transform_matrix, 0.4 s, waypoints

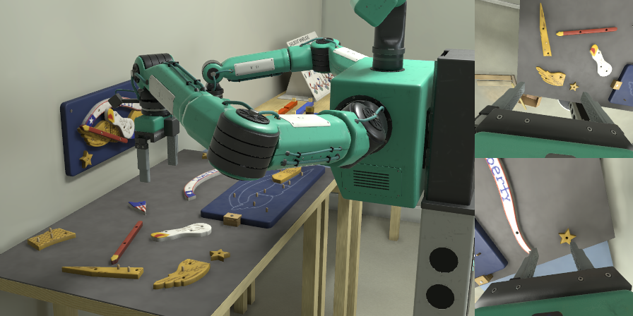R 687 -376 93, -1 1 -100, 97 -24 -1, 62. L 448 409 248, 0 0 -100, 0 -100 0, 110. Base. Camera -252 1619 715, 37 -88 -31, -92 -39 0
right matrix: 0.240 0.971 -0.012 0.687 0.971 -0.240 0.012 -0.376 0.009 -0.015 -1.000 0.093; gripper: 0.062
left matrix: 1.000 0.000 -0.002 0.448 0.000 -1.000 -0.001 0.409 -0.002 0.001 -1.000 0.248; gripper: 0.110
base: 0.000 0.000 0.000

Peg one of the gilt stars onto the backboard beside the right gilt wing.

right matrix: 0.248 0.969 -0.002 0.726 0.969 -0.248 0.006 -0.391 0.005 -0.004 -1.000 0.045
left matrix: 1.000 0.000 -0.003 0.449 0.000 -1.000 -0.001 0.409 -0.003 0.001 -1.000 0.249
